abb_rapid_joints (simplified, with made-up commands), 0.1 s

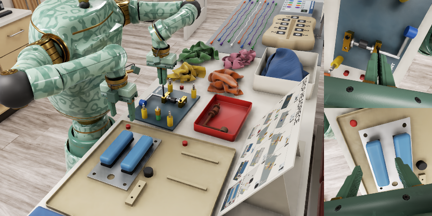R joints 123 59 -106 137 -112 100 -45, 371 -224 142, 0 1 -100, 100 0 0, 64. L joints 102 26 -89 123 -125 111 154, 381 63 118, -1 0 -100, -100 -5 0, 4. Torso joints 241. Base. Camera 881 -894 737, -39 72 -57, 90 44 -6
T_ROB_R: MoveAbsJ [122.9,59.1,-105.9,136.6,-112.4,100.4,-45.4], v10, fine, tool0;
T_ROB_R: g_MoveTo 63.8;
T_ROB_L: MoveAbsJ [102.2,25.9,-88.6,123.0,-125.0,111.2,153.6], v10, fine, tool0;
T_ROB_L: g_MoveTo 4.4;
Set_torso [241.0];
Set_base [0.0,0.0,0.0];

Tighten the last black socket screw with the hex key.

T_ROB_R: MoveAbsJ [123.0,59.1,-105.9,136.6,-112.4,100.5,-45.4], v10, fine, tool0;
T_ROB_L: MoveAbsJ [102.3,25.9,-88.6,123.1,-124.8,111.3,153.5], v20, fine, tool0;
T_ROB_L: g_MoveTo 0.1;
Set_base [0.0,0.2,0.0];
